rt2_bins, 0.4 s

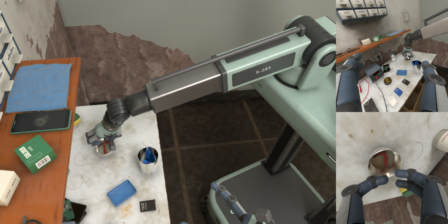R 710 -352 52, 28 -33 -90, 95 -2 30, 13, tips 0 -16 129, 12 14 131, -12 14 131. L 572 106 313, 52 -85 -9, -83 -47 -30, 126, tips 0 75 145, 12 -74 147, -12 -74 147. Camera 748 283 902, -29 -59 -76, -90 43 1

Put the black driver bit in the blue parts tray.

0 115 114 129 156 120 77 229 128 128 128 128 128 128 128 128 128 128 128 128 128 128 128 0 128 128 128 128 128 128 128 128 128
